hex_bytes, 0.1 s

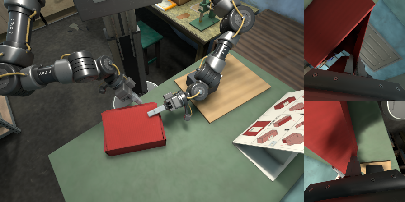R -89 602 385, 54 83 -17, -15 29 95, 0. L -37 597 320, -91 16 -37, 7 -85 -52, 8. Base. Camera 727, -4 84 54, 100 5 0

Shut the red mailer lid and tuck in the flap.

81D79D82B800800800FFF800800800800800800F69800800800
